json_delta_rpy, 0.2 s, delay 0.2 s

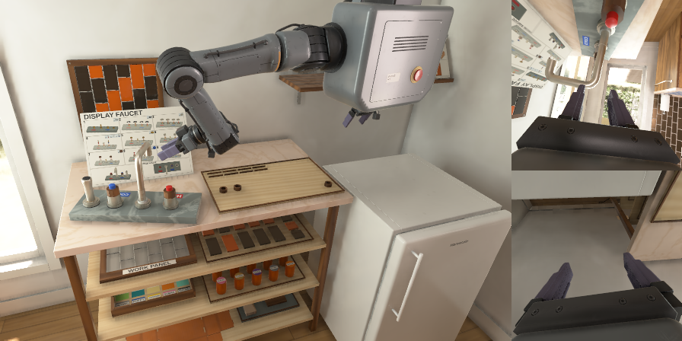R 390 -359 189, 47 0 -88, 0 100 0, 94. L 326 573 248, 42 75 -51, -87 49 -1, 43. Base. Camera -730 846 766, 75 -45 -48, -49 -87 4

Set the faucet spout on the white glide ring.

{"left": {"position": {"x": 0.2, "y": 0.5, "z": -0.2}, "rotation": {"roll": 0.2, "pitch": 0.0, "yaw": 0.1}}}
